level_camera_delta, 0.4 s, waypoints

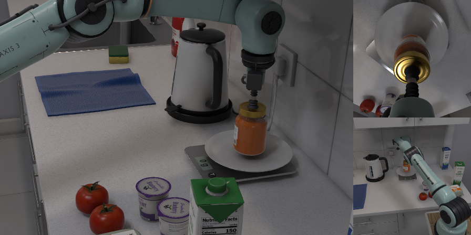R 181 530 1177, 0 100 -1, 98 0 -19, 0. Camera 677, 1 43 90, 100 -3 0

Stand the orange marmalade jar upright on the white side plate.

R501517500500500500500
